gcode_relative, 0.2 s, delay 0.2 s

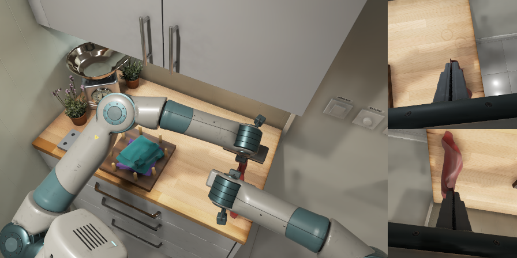R 492 -220 247, 59 -3 -81, 1 100 -3, 3. L 596 -218 249, 42 -3 -91, 0 -100 3, 2. Base. Camera 17 -230 1092, 57 20 -79, 41 -91 6

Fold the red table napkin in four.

T1 G91 G1 X0.4 Y10.3 Z-10.6 A0.4 B1.8 C-0.3 S4.7
T2 G91 G1 X0.2 Y11.1 Z-10.3 A0.0 B1.7 C0.0 S4.7
